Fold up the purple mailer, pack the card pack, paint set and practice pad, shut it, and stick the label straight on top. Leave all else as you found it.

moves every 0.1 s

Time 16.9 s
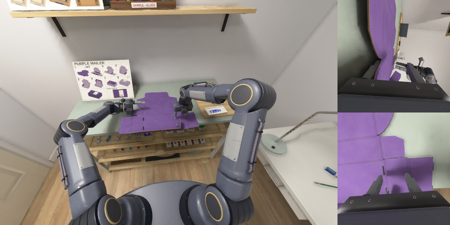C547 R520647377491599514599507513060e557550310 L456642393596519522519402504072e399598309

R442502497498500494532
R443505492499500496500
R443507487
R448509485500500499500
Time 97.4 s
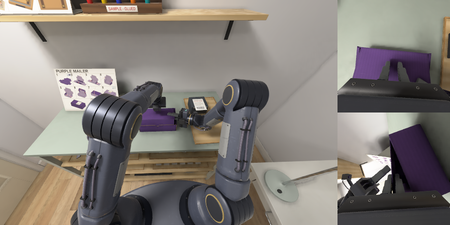C547 R498631365409516539505595471008e554550310 L481631374498594534600500505020e472544283

L500499498
hold
hold
R500500499500501500516 L500499499500500500536
hold
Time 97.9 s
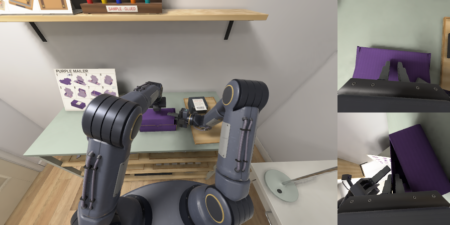C547 R498631365409516539505595471008e554550311 L481631374498594534600500505020e472544283

hold
hold
hold
hold
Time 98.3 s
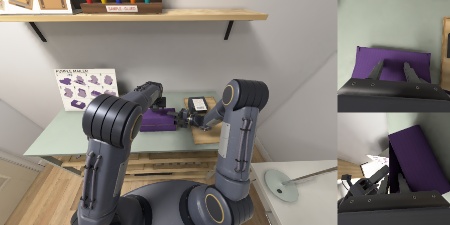C547 R498632365410516539505595470024e554550311 L481631374498594534600500505056e472544283

hold
hold
L499501499
L499504501500502500500
R507499497501501500500 L500506501
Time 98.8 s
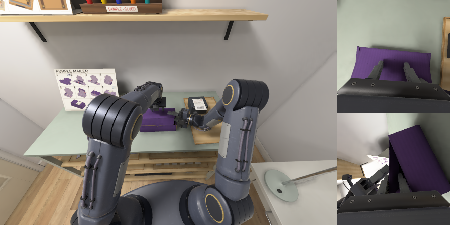C547 R498632365410517539505595470024e554550311 L481631374498594534600500504056e472544284

R523498495501505501500
R540497493500506502500
R553497493500505501500
R557497497501500499500
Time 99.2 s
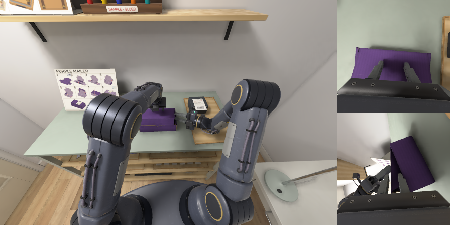C547 R513631363412515545501596471023e561549308 L482632375499594534600500503056e471544284

R558500504503495497500e519508503
R560503510505490495500e516515511 L499505499
R559505513506488493500e517520516 L499510497
R561506514507488493500e519524517 L499514496
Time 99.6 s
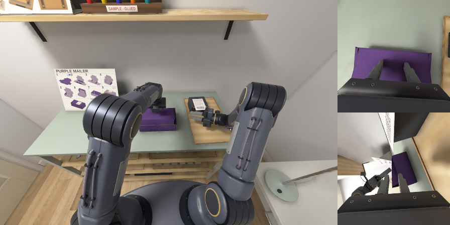C547 R537632366409518536510597477023e569554311 L481633375499594534600500503056e471544284

R561506514507488493500e520528518 L499515496
R553505516506490494500e519529517 L499512497
R538503519505493495500e515526515 L499507497
R520501522503496498500e508523514 L499495497500503501500
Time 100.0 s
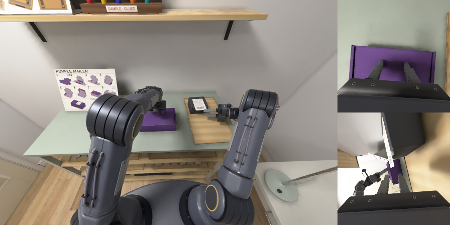C547 R559634373406524524521597488023e576565317 L481637374499594534600500503056e472545285

R505500525501498499500 L497482496498508501500
R498499521 L495475497498515502500
R497499512 L491480498497522504500
L491490498496527505500
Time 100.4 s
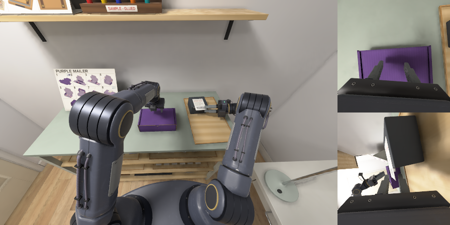C547 R560634381406525522523597489023e576570321 L480630373502595532599502488056e466542283

L490494499495529506500
L490496498495529506500
L490496498495529505500e486504510
L489495498495530505500
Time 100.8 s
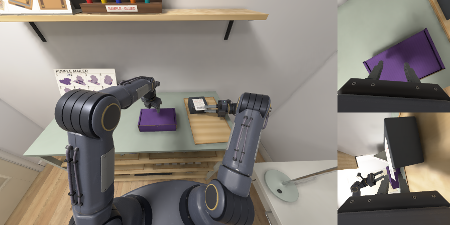C547 R560635381406524523522597489023e577570321 L476628373506597523583508445056e458542287

L489496498495529505500
L489496498495529505500
L488496498495530506500
L489496498495529506500
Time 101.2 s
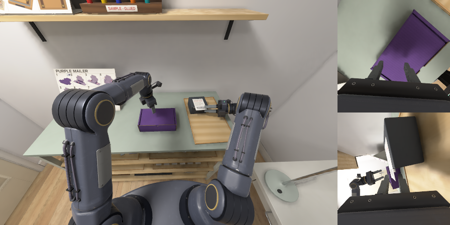C547 R560635381406524523522597489023e577570321 L472626372506599513552508415056e453544291

L489496498495529505500
L488495498495529505500
L488495498495529505500
L490496498497523504500
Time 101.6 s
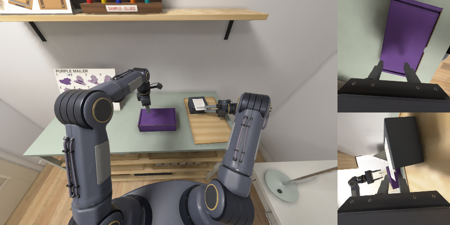C547 R560635381406524523522597489023e577570321 L467624372502600504513504401056e449547294

L494498499498512502500
hold
hold
hold
hold
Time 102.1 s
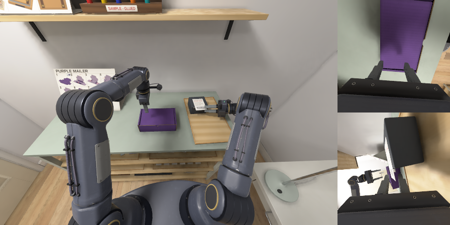C547 R560635381406524523522597489023e577570321 L466624372500600502503502400056e449548295

hold
hold
R498499498
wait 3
R500499499501500500476 L499499499501500500460
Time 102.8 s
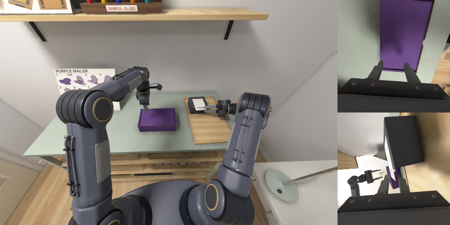C547 R560635381406524523522597489023e576570321 L466624372500600502503502400056e449548295

L499499499501500500460
R499499499500500500500 L500499498500500500460
hold
L499500499500500500460
